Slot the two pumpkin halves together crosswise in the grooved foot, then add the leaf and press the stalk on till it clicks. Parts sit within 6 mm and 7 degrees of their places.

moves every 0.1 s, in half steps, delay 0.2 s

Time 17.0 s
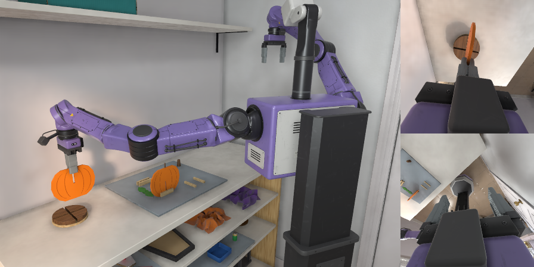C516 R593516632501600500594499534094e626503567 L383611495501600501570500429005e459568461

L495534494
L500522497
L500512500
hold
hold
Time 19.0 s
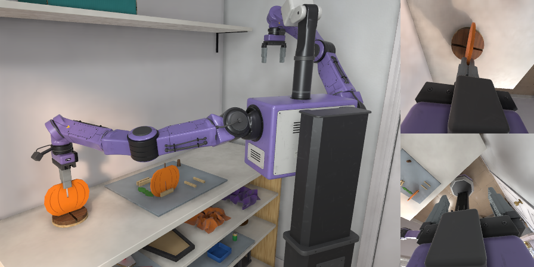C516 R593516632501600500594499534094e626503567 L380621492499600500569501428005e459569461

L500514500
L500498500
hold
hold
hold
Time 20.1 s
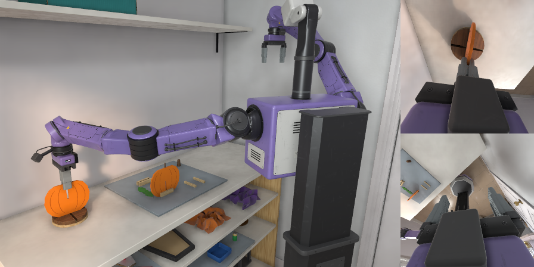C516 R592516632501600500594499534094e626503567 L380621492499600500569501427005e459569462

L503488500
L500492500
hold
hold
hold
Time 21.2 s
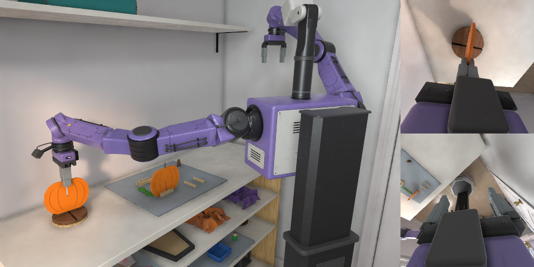C516 R592516632501600500594499534094e626503567 L380619493495600498569502427005e460571459

L500514500
L500514500
L500498500
L500494500
hold
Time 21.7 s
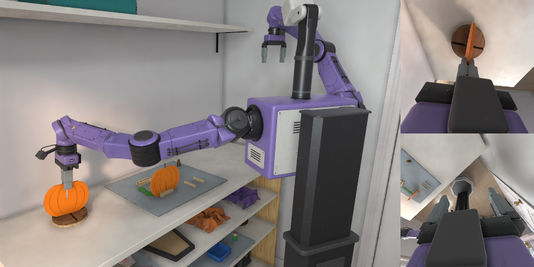C516 R593516632501600500594499534094e626503567 L381622492492600496569502428005e460572458

hold
hold
hold
L500490500
L500480500
L502478501
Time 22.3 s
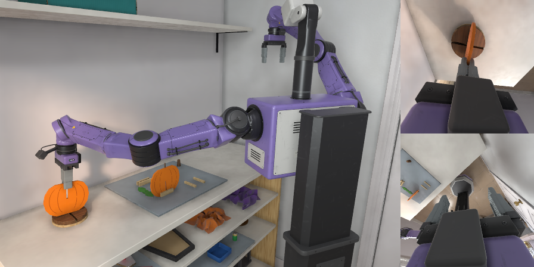C516 R593516632501600500594499534094e626503567 L380621492492600496569503428005e460572458

L502480501
hold
L500492500
hold
hold
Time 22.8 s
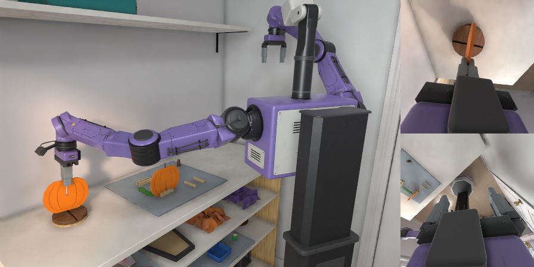C516 R593516632501600500594499534094e626503567 L381617493492600496569503428005e460571458

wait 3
L502500501
L503506502500502500500
L503510502502502501500
L503512502
L503514502
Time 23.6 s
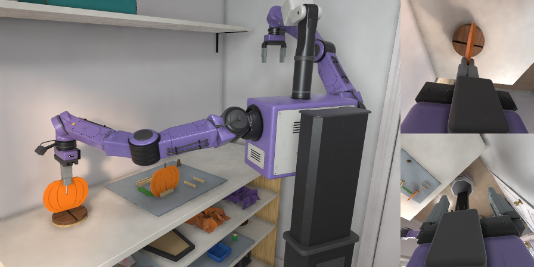C516 R593516632501600500594499534094e626503567 L381618493492600496569503428005e460571458

L502514501
L502514501
L500514500
L500514500
L500516500
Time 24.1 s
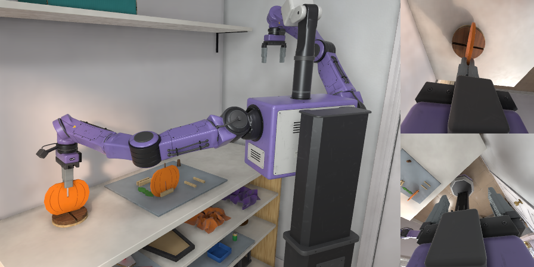C516 R593516632501600500594499534094e626503567 L381620493491600497569503427005e461572458

L499516502502500501500
L499516502
L500514500
L500514500
L500498500
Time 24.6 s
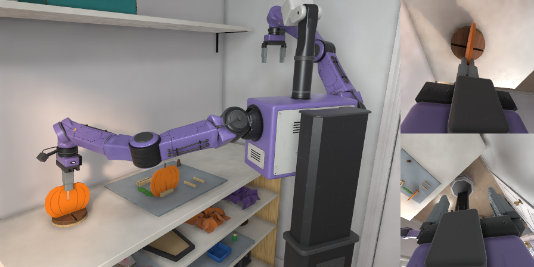C516 R592516632501600500594499534094e626503567 L381624493491600497569504427005e461573457

L500498500
hold
hold
hold
hold
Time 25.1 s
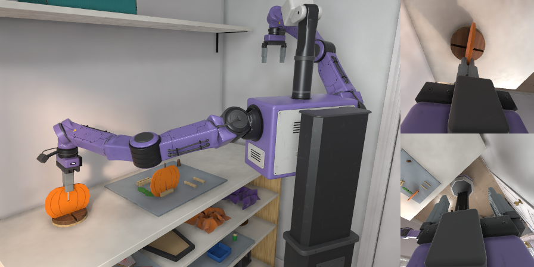C516 R592516632501600500594499534094e626503567 L381624493492600497569504427005e461573458

L502500501500500500539
hold
hold
hold
hold
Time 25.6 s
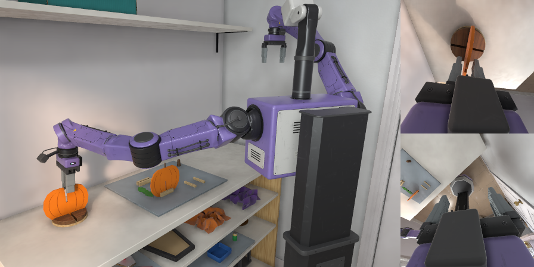C516 R593516632501600500594499534094e626503567 L381624493491600497569504427044e461573457

hold
hold
hold
hold
L501500498
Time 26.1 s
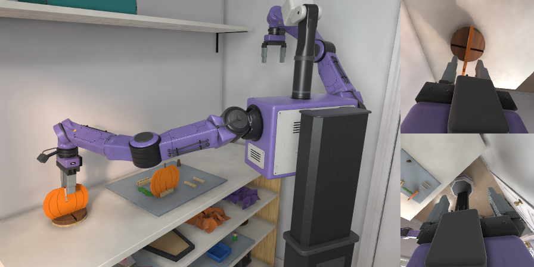C516 R593516632501600500594499534094e626503567 L381624493491600497569504427044e461573457

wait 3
L500484500
L502466501
L511440506
L526426515
L558430533500498500500
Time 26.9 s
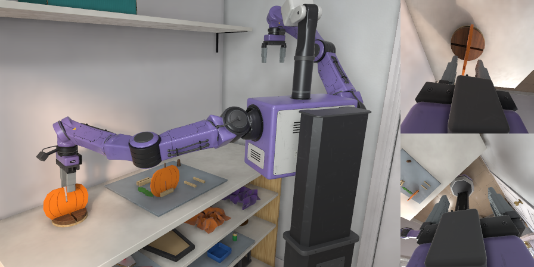C516 R592516632501600500594499534094e626503567 L381620493492600497569504427044e461572457

L589444548
L611462562
L623476566498496499500
L628486570e519516471
L629492571500496497500e514510478
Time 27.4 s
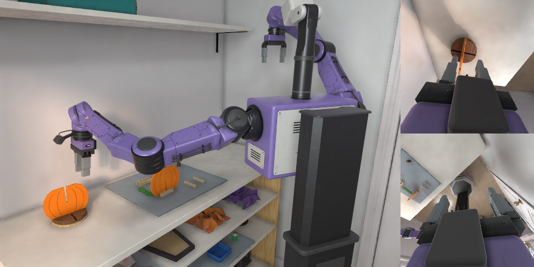C516 R593516632501600500594499534094e626503567 L397609503491600497569505428044e464576452

L629494571500496497500e509502484
L631494572
L631494572501496496500
L632494573503496492500
L634494572503496490500
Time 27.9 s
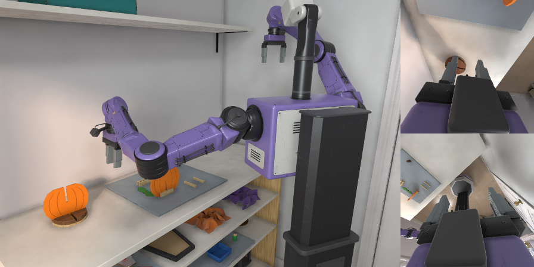C516 R593516632501600500594499534094e626503567 L422607517491599497571504430044e466576448

L634494572503496490500
L634494572503496490500
L632494573
L631500572504498491500
L624508567503498492500
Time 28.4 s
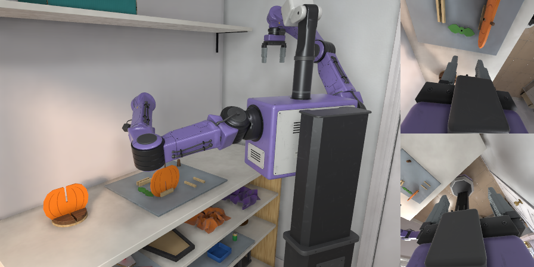C516 R593516632501600500594499534094e626503567 L448606531495600498574502432044e463570452

L606526556503498492500
L581542542502498494500
L551548525502498494500
L528544513
L512532507
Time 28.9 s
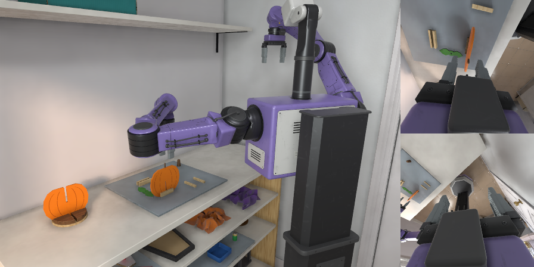C516 R593516632501600500594499534094e626503567 L467611542499600500575501433044e459565459

L505522504
L502512501
L501508498
hold
L500502500
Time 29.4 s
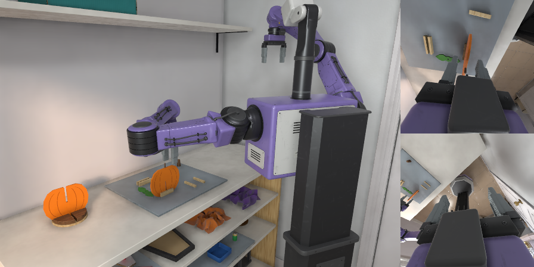C516 R593516632501600500594499534094e626503567 L469615543500600500575500434044e459565459

hold
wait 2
L500502500
L501506498
L500510497
L500512497
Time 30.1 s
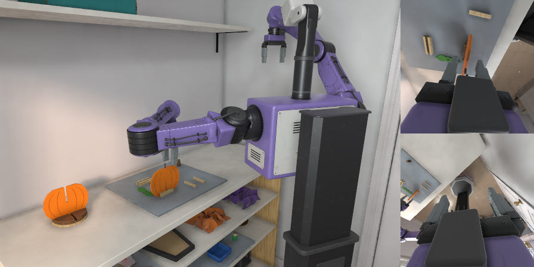C516 R593516632501600500594499534094e626503567 L469616543500600500575500433044e459565459

L501514498
L501514498
L500514500
L498514499
L498514499
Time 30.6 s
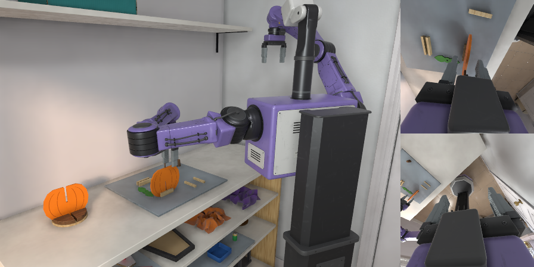C516 R593516632501600500594499534094e626503567 L469619542500600500575500433044e459565459

L500514497499502502500
L501514498
L501514498
L500514500500500500500
L500514500
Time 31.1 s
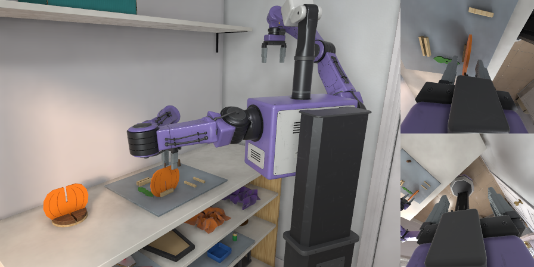C516 R593516632501600500594499534094e626503567 L469621542500600500574500433044e459565459

L500514500
L500512500
L500508500
hold
hold
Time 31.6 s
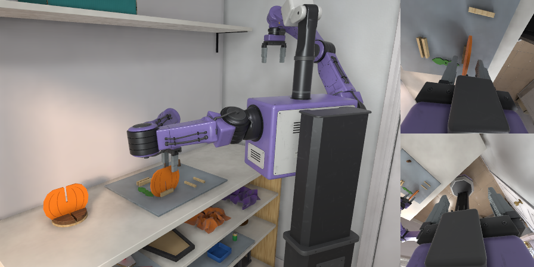C516 R593516632501600500594499534094e626503567 L469624542500600500574500433044e459565459

hold
L500500500500500500460
L500500500500500500460
L500500500500500500460
L500500500500500500489
hold
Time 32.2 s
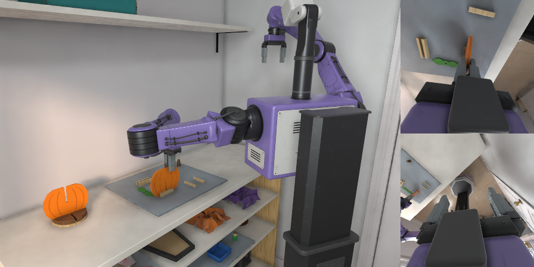C516 R593516632501600500594499534094e626503567 L469624542500600500574500433005e459566459

hold
L500484500
L500468500
L495440496500496500500
L488422489500492500500
L465416469500480500500
L443420453500468500500
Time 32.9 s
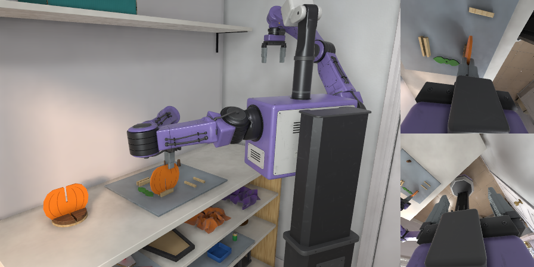C516 R593516632501600500594499534094e626503567 L468619542500600500575500434005e460566458

L425436437500458500500
L415450430498454499500
L412462427497452500500
L410466426497450500500
L412468427499450502500
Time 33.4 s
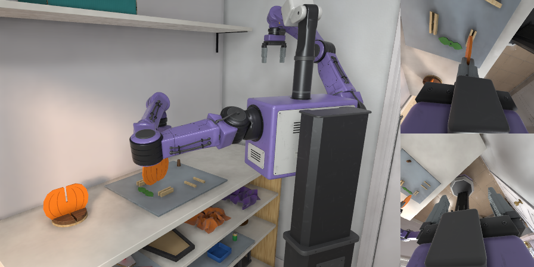C516 R593516632501600500594499534094e626503567 L456605532500600501588500453005e464570450

L410470426499450502500
L410470426499450502500
L410472426498450499500e512504484
L409472428500450500500e508500489
L408472429500450500500e506490489
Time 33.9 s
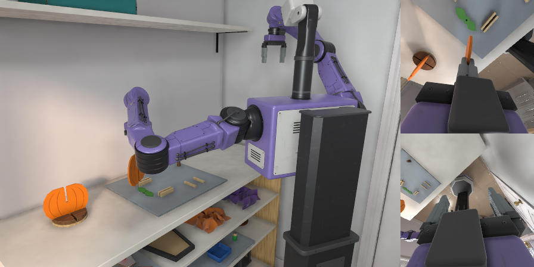C516 R593516632501600500594499534094e626503567 L438599517500600500599500485005e468572444

L406472433499450502500e502476491
L403472436499450502500
L397474441499450502500
L391476449499450502500
L381480459499450502500
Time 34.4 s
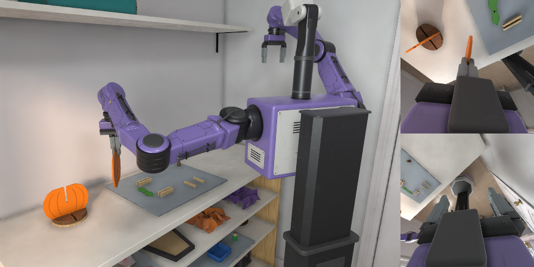C516 R593516632501600500594499534094e626503567 L420593504501600500598499519005e468568443

L373484470499450502500
L366488483499452502500
L366490493499456502500
L376492500500460503500
L392494502499464504500
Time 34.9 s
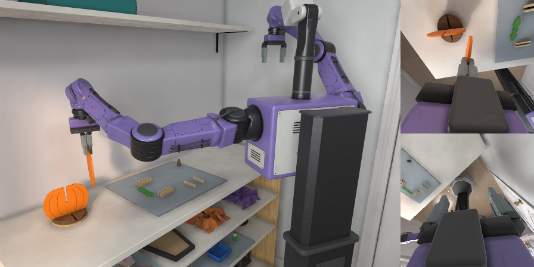C516 R593516632501600501594499534094e626503567 L395590497502600500586498551005e460561457

L414498501499472504500
L437504501498480506500
L461508499498488503500
L477510498498492503500
L488510499
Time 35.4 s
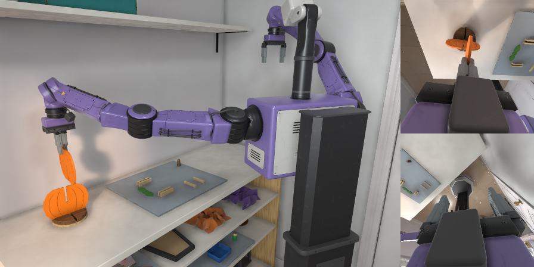C516 R592516632501600501594499534094e626503567 L377590497501600501574499567005e455553478

hold
L497504500
L500502500
L500502500
hold
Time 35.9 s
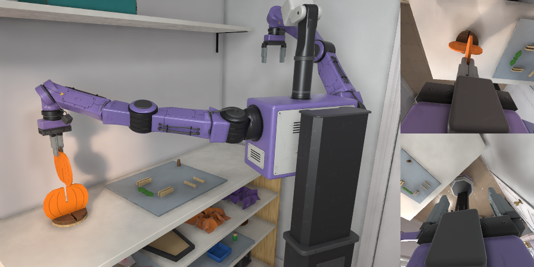C516 R592516632501600500594499534094e626503567 L374591497500600500572500569005e455552481

hold
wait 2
L500502500
L499508502500502500500
L499512502
L500514500
